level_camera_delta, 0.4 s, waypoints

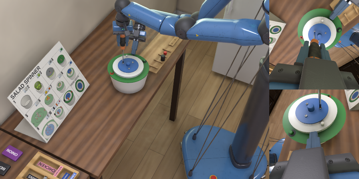R -3 1326 1479, -22 57 -79, -97 -1 26, 0. L -57 1182 1392, -2 100 2, 100 2 8, 30. Base. Camera 1458, 0 74 67, 100 0 0

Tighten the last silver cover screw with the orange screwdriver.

R500505500501500499501 L501504500498609501471 B500500500
